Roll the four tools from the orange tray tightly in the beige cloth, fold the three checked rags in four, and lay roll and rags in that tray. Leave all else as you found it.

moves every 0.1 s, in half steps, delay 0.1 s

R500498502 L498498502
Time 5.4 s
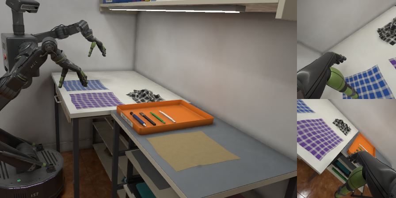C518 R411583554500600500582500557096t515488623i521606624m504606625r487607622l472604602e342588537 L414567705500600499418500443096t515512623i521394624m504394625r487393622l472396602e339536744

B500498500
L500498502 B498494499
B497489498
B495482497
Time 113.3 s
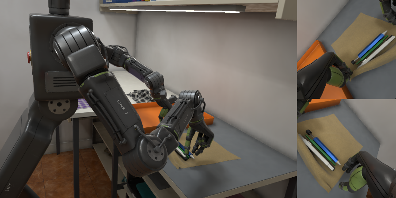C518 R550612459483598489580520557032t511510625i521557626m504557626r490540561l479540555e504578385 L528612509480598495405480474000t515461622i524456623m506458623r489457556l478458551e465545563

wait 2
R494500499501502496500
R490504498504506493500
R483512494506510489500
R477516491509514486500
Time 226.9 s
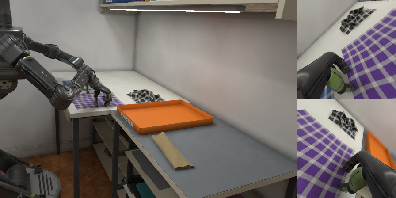C518 R442622602501600501590499543036t513507624i521558625m504557625r490540566l479539560e412587515 L417622662502600501410502457034t513492625i521444625m504443625r490460566l479461559e333566699

R498504498
hold
hold
Lt502487500
Lt501488501
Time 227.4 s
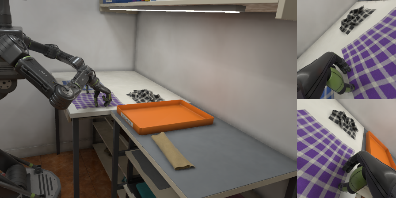C518 R442623602501600501590499543035t513507624i521557625m504557625r490540566l479539560e412587515 L417622662502600501410502457034t512493624i521444625m504443625r490460566l479461559e333566699

hold
Lt501489500
Lt502487499
Lt502486499
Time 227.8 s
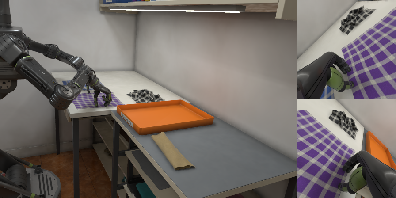C518 R442623602501600501590499543035t513507624i521557625m504557625r490540566l479539560e412587515 L417622662502600501410502457025t512483625i521444625m504443625r490460566l479461559e334566699

Lt503486499
Lt502487498
Lt502487498
Lt502489498
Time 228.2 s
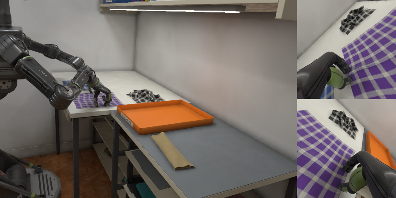C518 R442623602501600501590499543035t513507624i521557625m504557625r490540566l479539560e412587515 L417622662502600501410502457011t514470624i521444625m504443625r490460566l479461559e334566699

Ri500499500 Lt502492499
Lt501499500
Lt500503501
R498504498
hold
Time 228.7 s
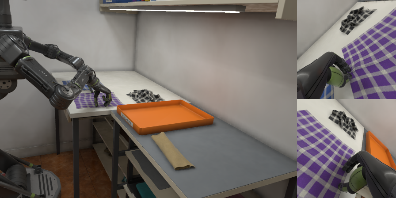C518 R442623602501600501590499543035t513507624i521556625m504557625r490540566l479539560e412587515 L417622662503600501410503457005t516464624i521444625m504443625r490460566l479461559e333566699

Rt502510500i500501500 Lt500502501
Rt501507501
hold
Rt500506501
Rt501508500i500499500
hold
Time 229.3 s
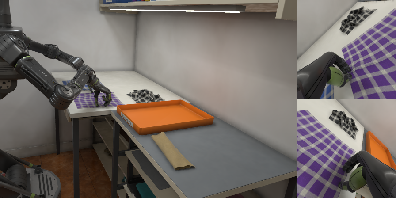C518 R442622602501600501590499543030t513512625i521557625m504557625r490540566l479539560e412587515 L417622662503600501410503457005t516464624i521444625m504443625r490460566l479461559e333566699

Rt501509500
hold
Rt501507500
Rt501507500
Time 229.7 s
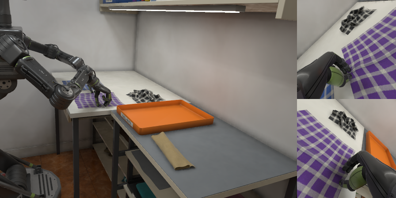C518 R442622602501600501590499543025t513517625i521556625m504557625r490540566l479539560e412587515 L417622662503600501410503457005t516464624i521444625m504443625r490460566l479461559e333566699

Rt502507500
Rt502507500
Rt502507500
Rt502507500i500501500
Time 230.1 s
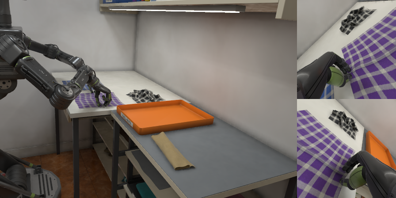C518 R442622602501600501590499543020t514522625i521556625m504557625r490540566l479539560e412587515 L417622662503600501410503457005t516464624i521444625m504443625r490460566l479461559e333566699

Rt502507500
Rt502507499
Rt502508499
Ri500499500
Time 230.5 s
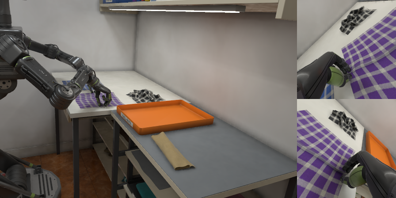C518 R442622602501600501590499543013t515529625i521557625m504557625r490540566l479539560e412587515 L417622662503600501410503457005t516464624i521444625m504443625r490460566l479461559e333566699

Lt500504501
Rt501503500 Lt499506501
Rt500502500i501500500m501500500 Lt499500500i501499500m501500500
Rt499505500i503497500m502496500 Lt499496500i502503500m502504500
Lt500496500
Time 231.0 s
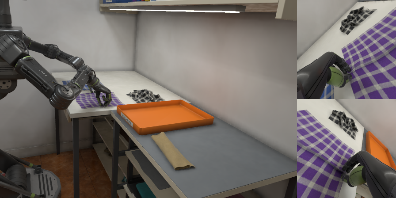C518 R442622602501600501590499543007t515534624i522556625m505556625r490540566l479539560e412587515 L417622662502600501410503457005t515464624i522444625m505444625r490460566l479461559e333566699

Rt500505500i502496500m502496500 Lm501504500
Rt500505500i500496500m501495500 Lt500496500i500504500m501505500
Rt500505500i500496500m500495500 Li500505500
Rt500501500i499495500m500494500 Lt500499500m500506500
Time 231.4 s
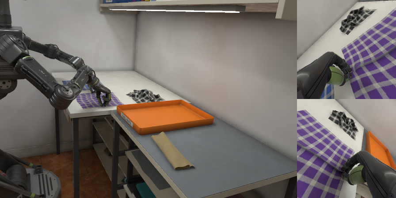C518 R442622602501600501590498543001t515537625i524552626m507552626r490540566l479539560e412587515 L417622662503600501410503457000t515463625i524447626m507448626r490460566l479461559e333566699

Ri500494499m500494499 Li500506499m500502499
Rt501510498i499497499m499495498l500500499 Lt500491497i499504498m499505497
Rt502518495i498495498m499493496r500501498l500500497 Lt501484495i498506497m499507496r500500497l501499498
Rt502525492i497492497m498490494r500500497l501500497 Lt502478492i497507496m499511494
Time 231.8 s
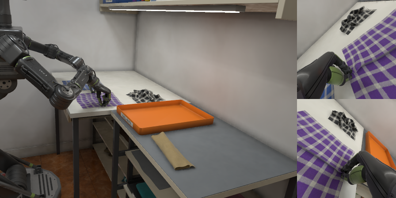C518 R442622602501600501590498543000t515535626i524549625m507550626r490540566l478539559e412587515 L417622662502600501410503457000t515464625i524451625m507448626r490460566l479461559e333566699

Lr500500497l501500497
Rr500500497l501501498 Lr500500497l500500498
Rr500500497l501500498 Lm497510495r500500497l500500498
Rl500500498 Lr500500497l500500498
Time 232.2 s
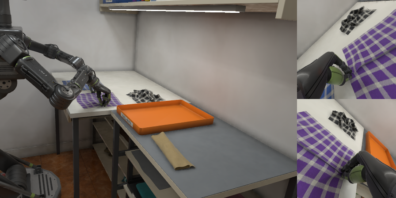C518 R442622602501600501590498543000t513537626i524549625m504549626r490540562l479540556e412587515 L417622662502600501410503457000t515463625i523451625m508449626r490460561l479460556e333566699

Rr500500497l500500498 Lr500500497l500499498
Rl500500498 Ll500499498
Rr500501497l500501498 Lr500499497l500499498
R499504496l500501498 L496504499l500499498
R499498496r500501498l500501498 L496500499l500499498
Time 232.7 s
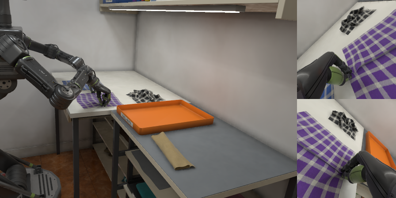C518 R442622602501600501590498543000t513537626i524549625m504549626r490540558l479540553e412587515 L417622662502600501410503457000t515463625i523451625m506449626r490460558l479459553e333566699

R499490496r500501498 L496490499r500499499
R498478498l500501499 L494478499e501484506
R495462497r500501499 L493462496r499499499
R491450496r500502499 L491452496r499499499
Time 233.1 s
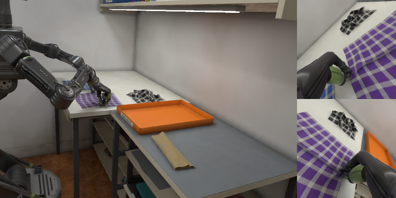C518 R442620602501600501590499543000t514538625i524549625m504549626r490541556l478541551e412587515 L417620662502600501410502457000t515463625i523451625m506449626r490459557l478458551e334565699

R489442496 L487442495r499499499
R487438495e517474506 L483436492r500498499
R481434492 L480434489
R474434488r499500500 L474436488m500505497r500499500
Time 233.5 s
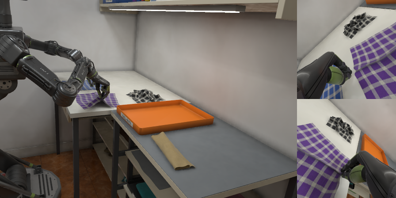C518 R440607601501600501590498543000t513539625i524549625m504549626r490543556l478542551e416581516 L414607661502600501410503457000t515459624i522453624m506453624r490457556l478458551e333558701

R468434485 L468436485
R465436484500502500500 L465436482t502483494i499505498m500504497l500500499
R461442483e513478507 L461442481t501493498i501500500m499500500r500499498l500499498e496470507
R457454480e517466498 L457454480t500497499i501498501m499498501r499500500l501500500e494472507
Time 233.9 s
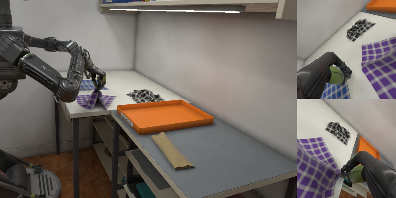C518 R433594598502600501591498542000t513539625i524549625m504549626r490543556l478542551e419577517 L407593657502600501410503457000t515459624i523453624m507452624r490457556l478458551e331553703

R456466478e517460487 L456466478i501497501r500501503l501501502
R454478478e515462487 L454478478i500498500r500502505l501502504
R461486481e510472490 L461486481t500496499
R472492488e508480491 L472492488l500501502
